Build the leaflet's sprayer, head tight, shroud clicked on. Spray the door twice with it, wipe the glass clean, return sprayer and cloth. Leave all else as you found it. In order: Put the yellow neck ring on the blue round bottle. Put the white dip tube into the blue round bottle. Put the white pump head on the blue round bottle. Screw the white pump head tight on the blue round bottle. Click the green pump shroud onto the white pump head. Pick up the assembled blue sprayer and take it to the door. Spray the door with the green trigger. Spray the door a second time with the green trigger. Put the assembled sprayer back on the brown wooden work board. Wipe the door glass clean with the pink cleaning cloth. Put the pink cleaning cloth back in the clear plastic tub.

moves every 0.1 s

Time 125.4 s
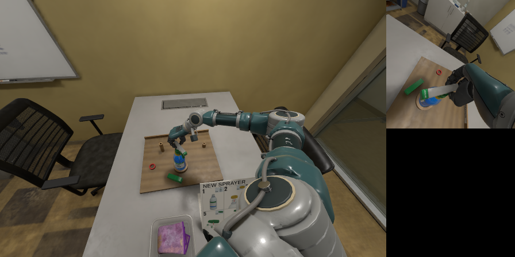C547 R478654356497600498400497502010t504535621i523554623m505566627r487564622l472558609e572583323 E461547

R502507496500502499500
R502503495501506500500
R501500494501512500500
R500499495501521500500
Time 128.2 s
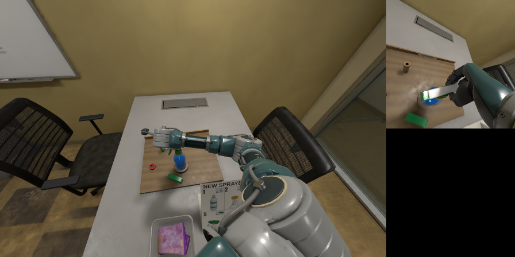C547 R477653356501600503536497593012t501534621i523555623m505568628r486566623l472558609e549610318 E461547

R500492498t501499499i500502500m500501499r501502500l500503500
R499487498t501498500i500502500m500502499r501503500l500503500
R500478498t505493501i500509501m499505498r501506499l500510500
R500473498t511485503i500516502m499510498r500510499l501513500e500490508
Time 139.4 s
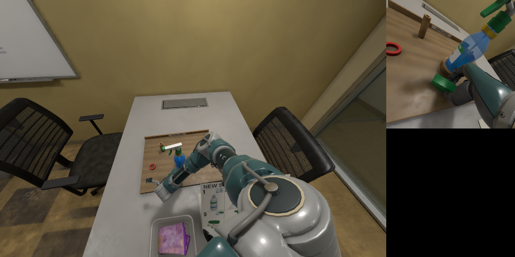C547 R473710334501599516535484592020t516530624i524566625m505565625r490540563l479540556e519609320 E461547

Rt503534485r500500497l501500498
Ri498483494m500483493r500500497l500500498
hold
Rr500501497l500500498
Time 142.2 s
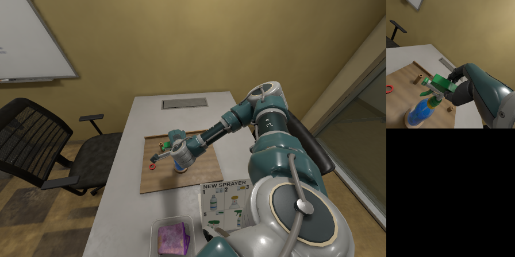C547 R476641350492593536472463589020t515530624i524566625m506565625r490543556l478542551e556566334 E461547

hold
hold
hold
R500503496501499501500
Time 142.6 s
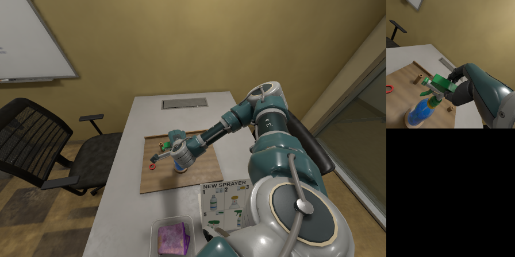C547 R476641350492593536472463589020t515530624i524566625m506565625r490543556l478542551e556566334 E461547

R501506495
R501506497
R500504501
R499504502
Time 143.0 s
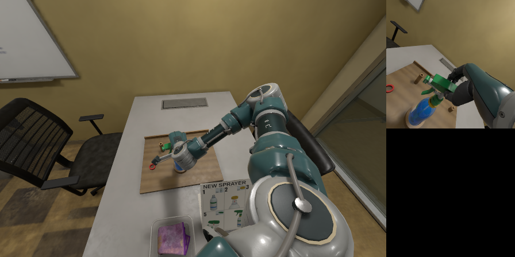C547 R476643350490593537471462588020t515530624i524566625m506565625r490543556l478542551e556567334 E461547

R498504502
R498503502
R499503502
R499503501
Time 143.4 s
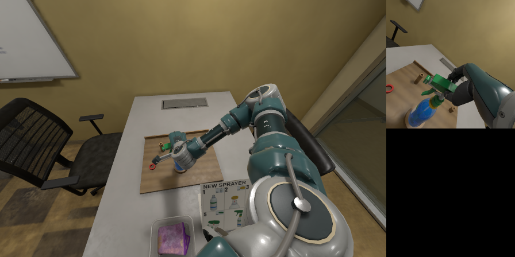C547 R476645351490593537471462588020t515530624i524566625m506565625r490543556l478542551e556568334 E461547

R499503501499500500500
R499502502494499500500
R500502503489499501500
R500502503487499501500
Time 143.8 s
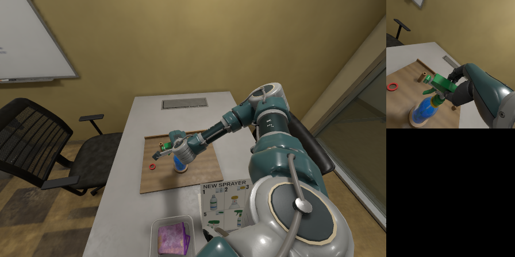C547 R475646353489595530471469590020t515530624i524565625m506565625r490543556l478542551e558567333 E461547

R501503502488499500500
R501504501489500500500
R501505500490500500500
R501506499
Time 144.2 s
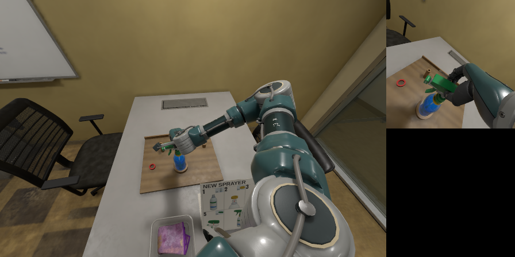C547 R475646354488598515471482594020t515530624i524565625m506565625r490543556l478542551e561564333 E461547

hold
hold
R501503498
R501500498e502496500
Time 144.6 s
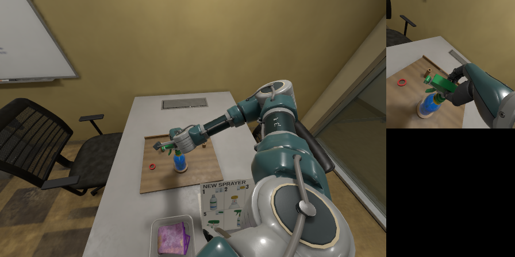C547 R475646354488598514470483594020t515530624i524565625m506565625r490543556l478542551e561564332 E461547

R501496497501500499500e502495500
R501492495503500499500
R500491493507500499500
R500492491510501499500
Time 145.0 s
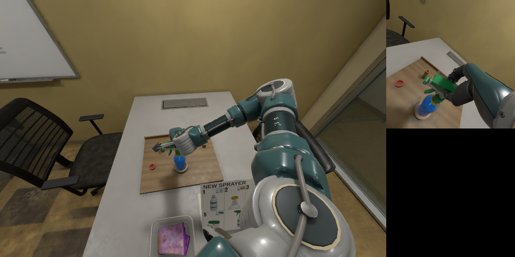C547 R476643352489598519470478593020t515530624i524565625m506565625r490543556l478542551e561563332 E461547

R500495490511501498500
R500496492510500498500
R500498495507500499500
R500498497
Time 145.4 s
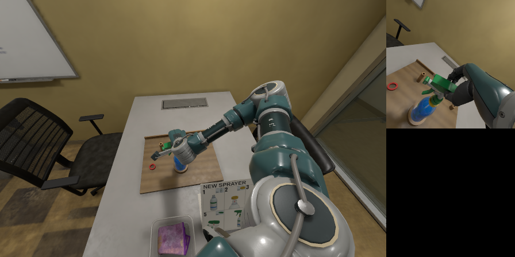C547 R476642350491595530470468590020t515530624i524565625m506565625r490543556l478542551e558565333 E461547

hold
R500499498501500500500
hold
hold
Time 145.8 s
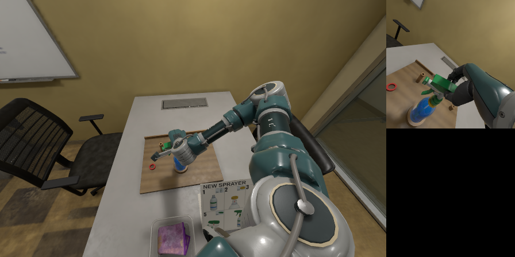C547 R476641350491594532471467590020t515530624i524565625m506565625r490543556l478542551e558565333 E461547

hold
R500502498501499500500
R500505498501499501500
R500506500501499502500
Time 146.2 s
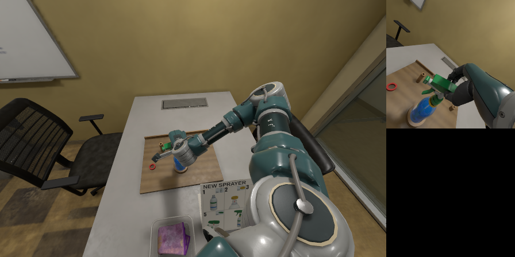C547 R476643350490594532470466589020t515530624i524565625m506565625r490543556l478542551e558566333 E461547

R499504502
R499503502
R498503502t505534485i497483494m500484494
R498503502
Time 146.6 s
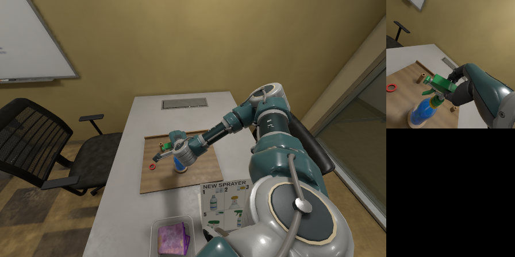C547 R476645352489594533470465589020t515530624i523565625m507565625r490543556l478542551e558567333 E461547

R498503502
R499503501
R499503501499500500500
R500503502495500500500
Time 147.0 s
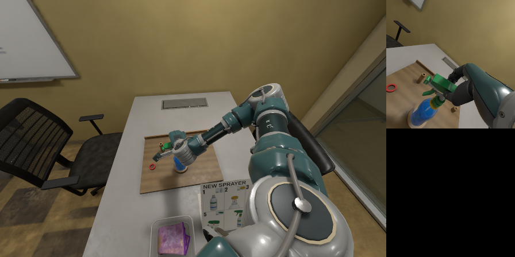C547 R475646353489594531470467589020t516529624i523565625m507565625r490543556l478542551e557567333 E461547

R500502503490499500500e507492498
R500501503488499501500
R501501502488499501500
R501501501489500500500
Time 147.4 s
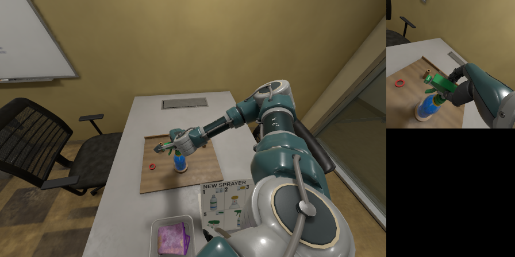C547 R475647354488598516469481593020t516529624i523565625m507565625r490543556l478542551e560564332 E461547

R501501500491500500500
R500500499495500501500
hold
hold
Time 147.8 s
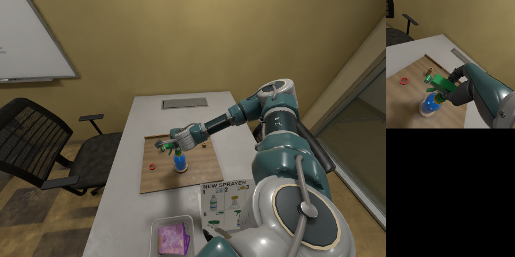C547 R476647354487599509469487594020t516530624i523565625m507565625r490543556l478542551e562563332 E461547

R499502498
R499504498
R498507497
R499508497
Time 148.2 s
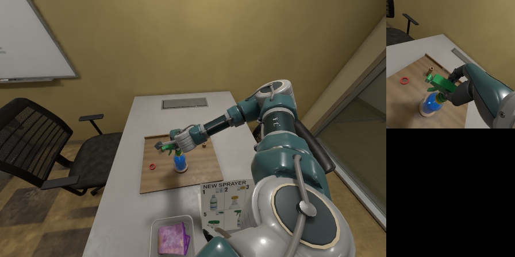C547 R475649354487599509469487594020t516530624i523565625m507565625r490543556l478542551e561564332 E461547

R499509497
R500509498e495500502
R500510498e494501502
R501513498499500499500t503533485e496504501
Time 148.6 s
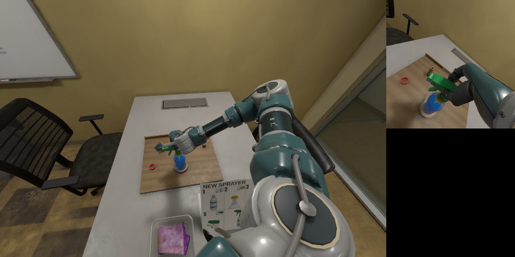C547 R474651354487599510469486594020t516530624i523566625m507565625r490543556l478542551e559564333 E461547

R501516497
R501517497i499483495m498483493
hold
R502515498
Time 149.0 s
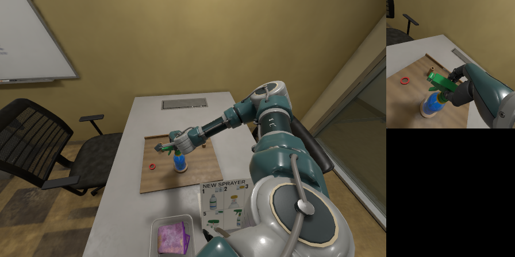C547 R474652355487599511469486594020t515531623i524566625m506566625r490543556l478542551e558565334 E461547

R502510498
R502504498
R501499498
R501495497
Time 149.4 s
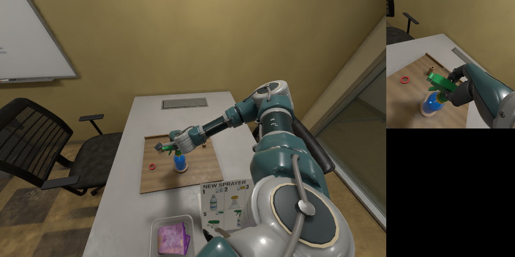C547 R475651354488599509469487594020t515530624i524566625m506566625r490543556l478542551e560565333 E461547

R500492497
R500490497
R499490497
hold
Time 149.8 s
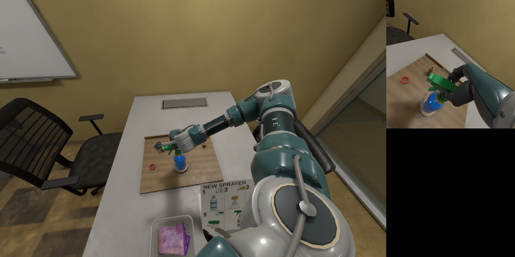C547 R475649353488599509469488594020t515530624i524566625m506565625r490543556l478542551e561564332 E461547

hold
R500497499
hold
hold
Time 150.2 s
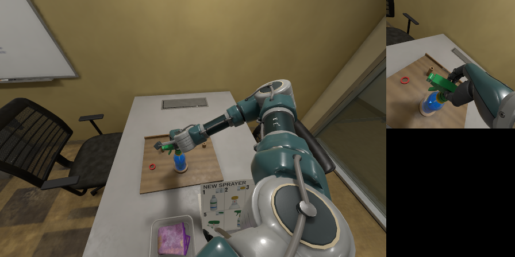C547 R475649353488599509469488594020t515530624i524566625m506565625r490543556l478542551e561564332 E461547

hold
R499499499500504500500
R499500499501509500500
R498501500501515500500e483503506
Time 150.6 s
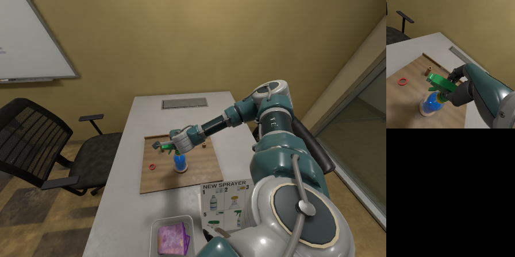C547 R475649353488599510474487596020t515530624i524566625m506565625r490543556l478542551e559564332 E461547

R498502500501519501500
R498502501501517500500
R499503500500512500500
R500501499t504534485i497484494
